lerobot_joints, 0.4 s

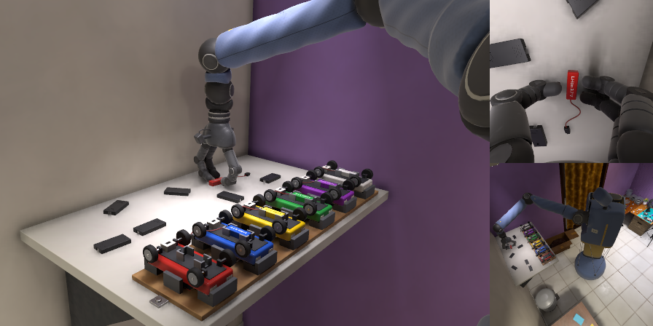R joints 23 104 -49 77 -68 18 119, 388 -1024 807, 0 0 -100, 68 -73 0, 30, tips 0 -27 159, 15 26 160, -15 26 160. Torso joints 589. Base. Camera 356 109 1231, -4 -95 -31, -100 3 3
{"j1.pos": 23.4, "j2.pos": 104.4, "j3.pos": -49.2, "j4.pos": 77.2, "j5.pos": -68.1, "j6.pos": 17.8, "j7.pos": 119.2, "grip.pos": 20, "thumb_x.pos": 0.0, "thumb_y.pos": -27.2, "thumb_z.pos": 159.2, "index_x.pos": 15.2, "index_y.pos": 25.5, "index_z.pos": 160.0, "middle_x.pos": -15.2, "middle_y.pos": 25.9, "middle_z.pos": 160.3, "t1.pos": 589.0, "forward.pos": 0.0, "left.pos": 0.0, "turn_left.pos": 0.0}

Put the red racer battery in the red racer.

{"j1.pos": 23.4, "j2.pos": 104.4, "j3.pos": -49.3, "j4.pos": 77.2, "j5.pos": -68.0, "j6.pos": 17.9, "j7.pos": 119.1, "grip.pos": 14, "thumb_x.pos": 0.0, "thumb_y.pos": -22.2, "thumb_z.pos": 159.2, "index_x.pos": 15.2, "index_y.pos": 20.5, "index_z.pos": 160.0, "middle_x.pos": -15.2, "middle_y.pos": 20.9, "middle_z.pos": 160.3, "t1.pos": 589.0, "forward.pos": 0.0, "left.pos": 0.0, "turn_left.pos": 0.0}
